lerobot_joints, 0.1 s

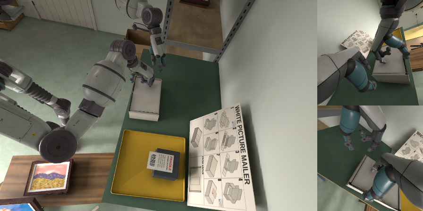R joints 82 16 -65 102 35 -98 64, 689 118 953, -15 -1 -99, 99 7 -15, 53, tips 21 8 154, 21 108 155, 8 54 92. L joints 89 58 -69 99 96 -48 -25, 757 218 997, 10 -15 -98, -55 82 -18, 31, tips 21 -23 153, 22 -93 155, 9 -54 93. Torso joints 481. Base. Camera 776 -448 1692, 3 51 -86, 98 14 12
{"right_j1.pos": 81.8, "right_j2.pos": 15.6, "right_j3.pos": -65.1, "right_j4.pos": 102.2, "right_j5.pos": 35.3, "right_j6.pos": -98.4, "right_j7.pos": 64.5, "right_grip.pos": 45, "right_thumb_x.pos": 21.1, "right_thumb_y.pos": 7.6, "right_thumb_z.pos": 153.6, "right_index_x.pos": 20.9, "right_index_y.pos": 108.4, "right_index_z.pos": 154.6, "right_middle_x.pos": 8.3, "right_middle_y.pos": 54.2, "right_middle_z.pos": 92.5, "left_j1.pos": 88.8, "left_j2.pos": 58.4, "left_j3.pos": -68.9, "left_j4.pos": 98.7, "left_j5.pos": 96.3, "left_j6.pos": -47.9, "left_j7.pos": -25.2, "left_grip.pos": 26, "left_thumb_x.pos": 21.4, "left_thumb_y.pos": -22.8, "left_thumb_z.pos": 153.4, "left_index_x.pos": 21.7, "left_index_y.pos": -93.2, "left_index_z.pos": 154.5, "left_middle_x.pos": 8.8, "left_middle_y.pos": -54.2, "left_middle_z.pos": 93.0, "t1.pos": 481.0, "forward.pos": 0.0, "left.pos": 0.0, "turn_left.pos": 0.0}

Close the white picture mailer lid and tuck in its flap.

{"right_j1.pos": 82.3, "right_j2.pos": 15.5, "right_j3.pos": -64.8, "right_j4.pos": 101.7, "right_j5.pos": 36.7, "right_j6.pos": -99.1, "right_j7.pos": 64.1, "right_grip.pos": 44, "right_thumb_x.pos": 21.0, "right_thumb_y.pos": 7.2, "right_thumb_z.pos": 153.6, "right_index_x.pos": 22.2, "right_index_y.pos": 107.0, "right_index_z.pos": 155.0, "right_middle_x.pos": 8.3, "right_middle_y.pos": 54.3, "right_middle_z.pos": 92.3, "left_j1.pos": 88.8, "left_j2.pos": 58.3, "left_j3.pos": -68.9, "left_j4.pos": 98.5, "left_j5.pos": 96.5, "left_j6.pos": -48.0, "left_j7.pos": -25.3, "left_grip.pos": 25, "left_thumb_x.pos": 21.4, "left_thumb_y.pos": -24.3, "left_thumb_z.pos": 153.4, "left_index_x.pos": 21.4, "left_index_y.pos": -92.6, "left_index_z.pos": 154.4, "left_middle_x.pos": 8.8, "left_middle_y.pos": -54.2, "left_middle_z.pos": 92.4, "t1.pos": 480.7, "forward.pos": 0.0, "left.pos": 0.1, "turn_left.pos": 0.0}
